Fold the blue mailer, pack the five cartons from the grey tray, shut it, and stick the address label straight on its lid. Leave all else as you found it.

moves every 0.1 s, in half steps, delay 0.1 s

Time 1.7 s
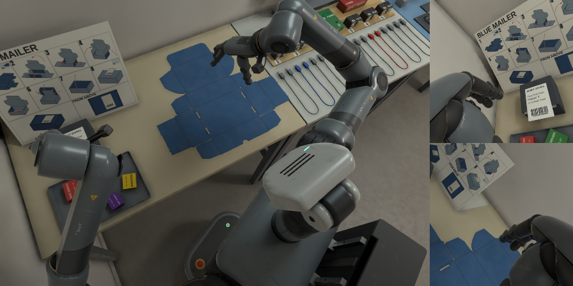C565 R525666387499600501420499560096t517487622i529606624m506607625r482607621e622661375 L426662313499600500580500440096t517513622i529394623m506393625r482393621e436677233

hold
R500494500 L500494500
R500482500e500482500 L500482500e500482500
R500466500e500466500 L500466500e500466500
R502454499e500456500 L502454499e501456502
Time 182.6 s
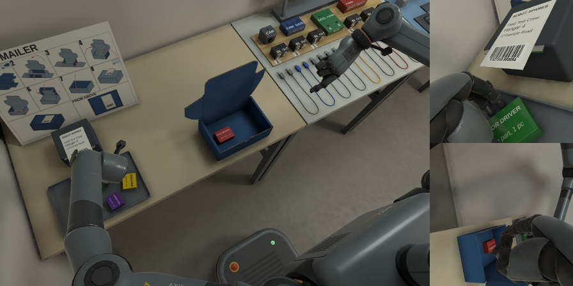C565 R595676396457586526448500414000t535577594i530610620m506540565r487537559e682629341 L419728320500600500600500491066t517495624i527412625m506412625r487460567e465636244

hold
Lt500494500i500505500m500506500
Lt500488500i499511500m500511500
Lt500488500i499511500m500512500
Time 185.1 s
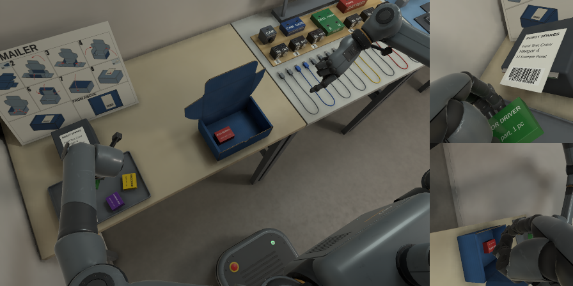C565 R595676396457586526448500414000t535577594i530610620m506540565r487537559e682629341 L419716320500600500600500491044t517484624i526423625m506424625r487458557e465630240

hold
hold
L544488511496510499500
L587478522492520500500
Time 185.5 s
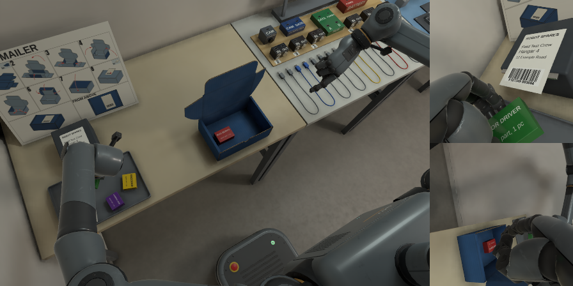C565 R595676396457586526448500414000t535577594i530610620m506540565r487537559e682629341 L419716320500600500600500491044t517484624i526423625m506424625r487458557e465630240

L605474530492524500500
L607474529491524498500
L605478530491524498500e503484520
L603480530491524498500e504482524
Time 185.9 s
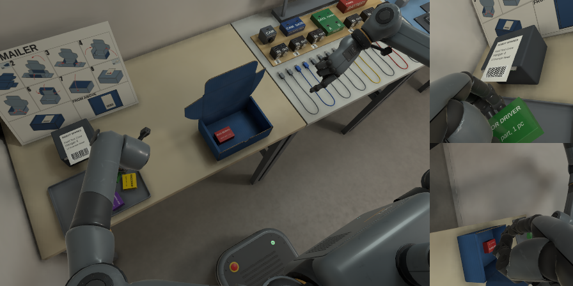C565 R595676396457586526448500414000t535577594i530610620m506540565r487537559e682629341 L439711326500600494597499475044t517484624i526423625m506424625r487458557e465627241

L603480528491524496500
L605482530493526496500
L606484532495526495500
L606486532495526497500
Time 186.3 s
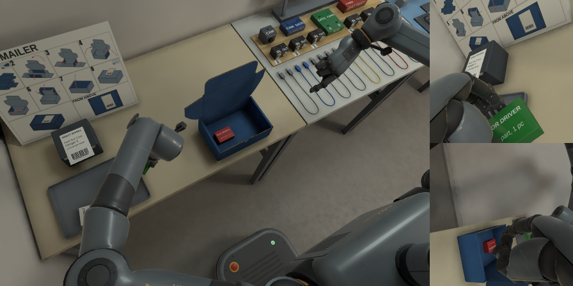C565 R595676396457586526448500414000t535577594i530610620m506540565r487537559e682629341 L462707332499599488590496457044t517484624i526423625m506424625r487458557e466624246

L604490532497526497500
L603490537497526497500
L602492539499524496500
L600496542501524496500
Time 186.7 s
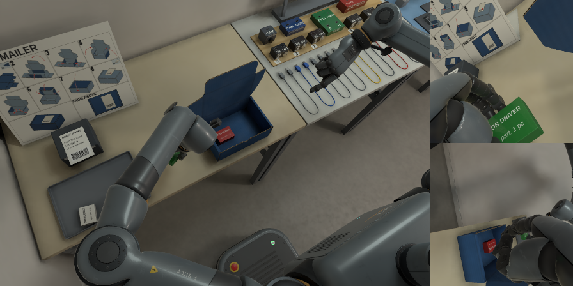C565 R595676396457586526448500414000t535577594i530610620m506540565r487537559e682629341 L485705339499599485580492441044t517484624i526423625m506424625r487458557e468625256

L599498546503522495500
L598498548503522495500
L595500553505520497500
L594502556507520496500
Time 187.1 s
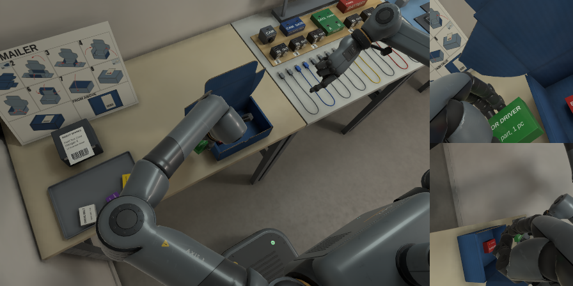C565 R595676396457586526448500414000t535577594i530610620m506540565r487537559e682629341 L506704349499599486569491428044t517484624i526423625m506424625r487458557e473627269

L590504559510518497500
L589504561510516497500
L588502565510514497500
L582506565510514499500
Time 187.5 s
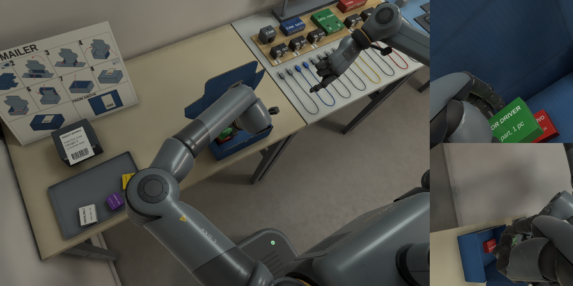C565 R595676396457586526448500414000t535577594i530610620m506540565r487537559e682629341 L526705363499600492558494419044t517484624i526423625m506424625r487458557e483630283

L572526559510512499500
L557550549510510499500
L532578527
L510594508
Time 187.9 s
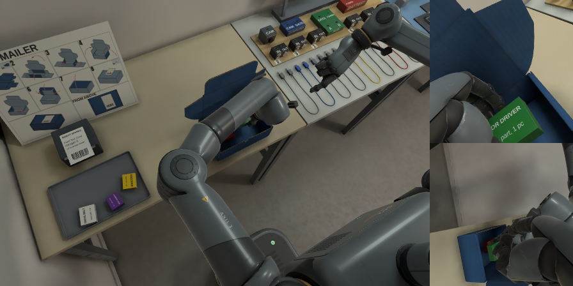C565 R595676396457586526448500414000t535577594i530610620m506540565r487537559e682629341 L542710376499600498550499414044t517484624i526423625m506424625r487458557e495636294

L498576499
L495548497
L498528499
L500518500502500499500
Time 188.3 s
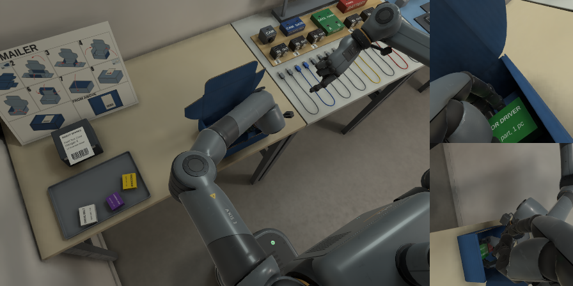C565 R595676396457586526448500414000t535577594i530610620m506540565r487537559e682629341 L543726377499600499550500413044t517484624i526424625m506424625r487458557e499644296

hold
L499502498
hold
hold
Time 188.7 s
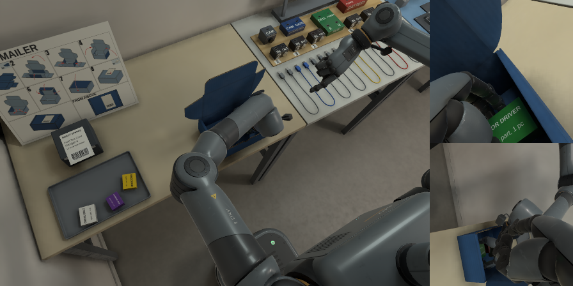C565 R595676396457586526448500414000t535577594i530610620m506540565r487537559e682629341 L543729377499600500550500413044t517484624i526423625m506424625r487458557e500645296

Lt501485498i500507499m500507499r500499500
Lt500495500i500502500m500502500r500499500
Lt500501500i500499500m500499500r500501500
Lt500501500i500499500r500501500
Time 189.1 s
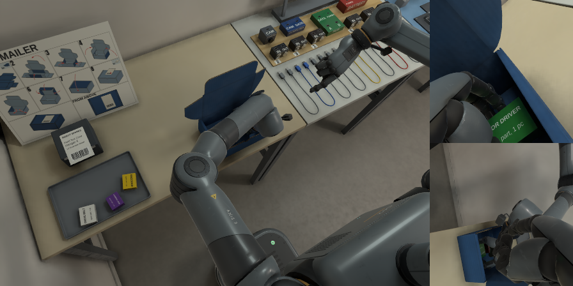C565 R595676396457586526448500414000t535577594i530610620m506540565r487537559e682629341 L543729377499600500550500413046t516485624i526423625m506423625r486457557e500645296

Lt500501500i500498500m500498500
Lt500502500i500498500m500498500
Lt500505500i501494500m500495500r500500502
Lt500509500i501491500m500491500r500501505
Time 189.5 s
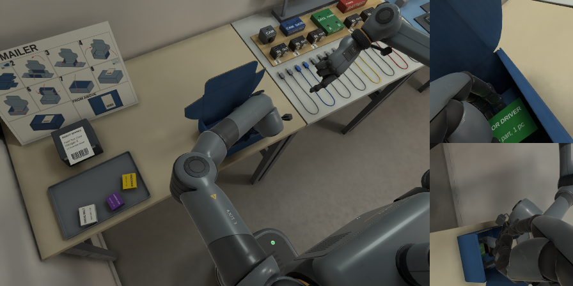C565 R595676396457586526448500414000t535577594i530610620m506540565r487537559e682629341 L543728377499600500550500413051t516488624i527420625m506420625r487458557e500645296

Lt500506500r500501505
Lr500501506
Lr500501505
hold
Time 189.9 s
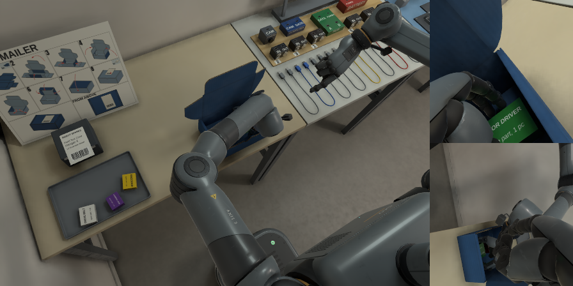C565 R595676396457586526448500414000t535577594i530610620m506540565r487537559e682629341 L543728377499600500550500413066t516494624i527412625m506412625r487460564e500645296

L500498500r500500502
L500492500
L500480500
L499454498
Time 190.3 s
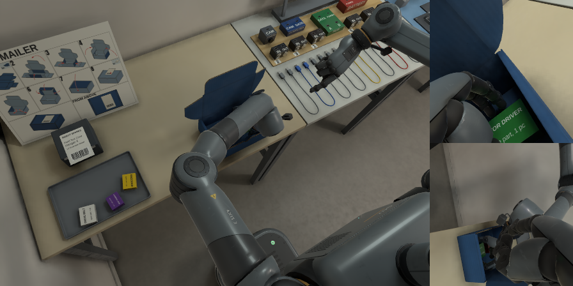C565 R595676396457586526448500414000t535577594i530610620m506540565r487537559e682629341 L544727377500600500550500413067t516495624i527412625m506412625r487460567e499645296

L498428501
L500416500
L493420496500498500500
L465448470498488499500
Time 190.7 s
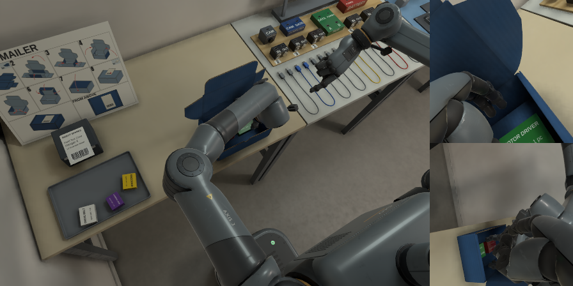C565 R595676396457586526448500414000t535577594i530610620m506540565r487537559e682629341 L543712377500600500550501413067t516495624i527412625m506412625r487460567e496637295

L434476445497480497500
L415490432497474495500
L411494431497474495500
L412496433497474495500
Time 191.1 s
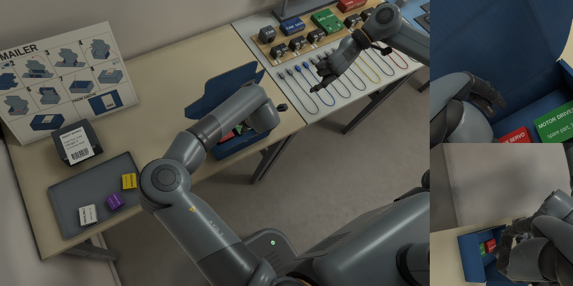C565 R595676396457586526448500414000t535577594i530610620m506540565r487537559e682629341 L529706365503600499562498422067t516495624i527412625m506412625r487460567e486631286

L414498434497474497500
L412498435497474497500
L411498437495474497500
L409498437495472497500
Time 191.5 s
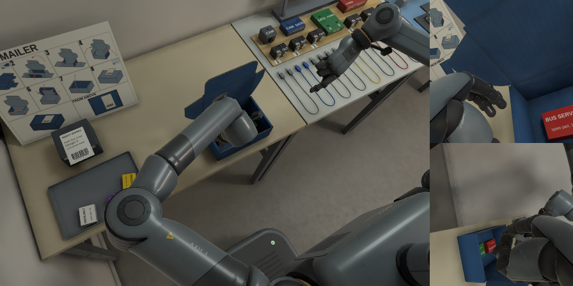C565 R595676396457586526448500414000t535577594i530610620m506540565r487537559e682629341 L511705351506600499576495435067t516495624i527412625m506412625r487460567e475628271

L409500439496474499500
L410500441496474499500
L410502441498474499500
L410502441498474501500
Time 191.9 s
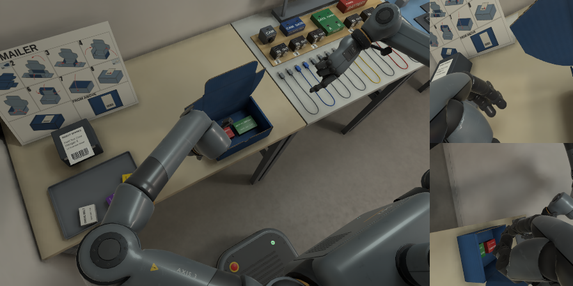C565 R595676396457586526448500414000t535577594i530610620m506540565r487537559e682629341 L491705338508600498587492452067t516495624i527412625m506412625r487460567e468626256

L408502442496474501500
L408502442496474501500
L408502444496474501500
L408504444496474501500
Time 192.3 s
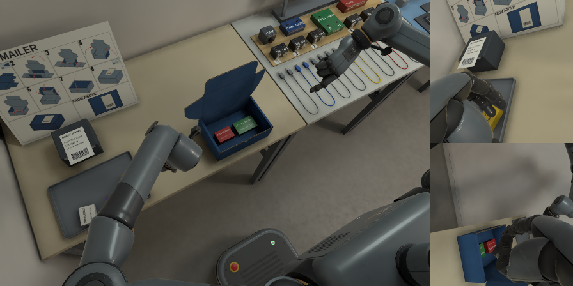C565 R595676396457586526448500414000t535577594i530610620m506540565r487537559e682629341 L471706325508600498595492470067t516495624i527412625m506412625r487460567e465623241

L408504444499474502500
L408504442499472502500
L410506441499472502500
L410506441497472505500
